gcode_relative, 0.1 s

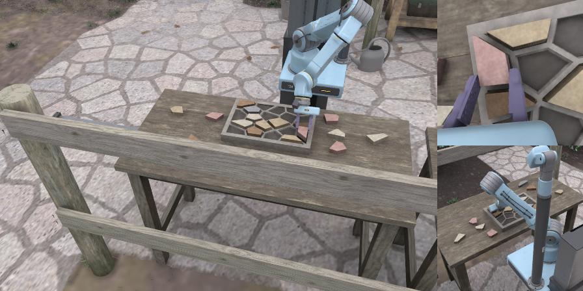R 572 53 74, 63 3 -77, 4 -100 0, 40. Base. Camera 1862 172 1184, -68 -26 -69, -30 95 -6

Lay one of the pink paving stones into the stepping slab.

G91 G1 X0.0 Y-0.1 Z-4.1 A0.0 B0.0 C0.0 S31.0
